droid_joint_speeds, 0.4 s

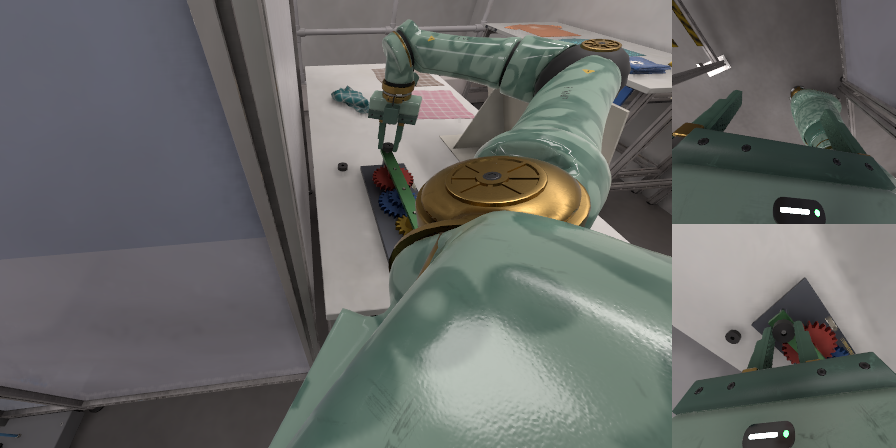R joints 82 109 -74 94 -118 105 -145, 294 -649 941, -1 -2 -100, -99 -13 1, 28. L joints 2 132 0 118 144 -73 44, 410 389 999, 1 0 -100, 0 -100 0, 110. Torso joints 248. Base. Head -62 48. Camera 142 -70 1281, 31 -59 -74, -88 -47 0

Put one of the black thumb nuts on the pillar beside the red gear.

[0.17, -0.02, -0.10, -0.01, -0.08, 0.08, 1.26, 0.87, 0.00, 0.00, 0.00, 0.00, 0.00, 0.00, 0.00, 0.00, 0.001, 0.000, 0.000, 0.000, 0.00, 0.00]
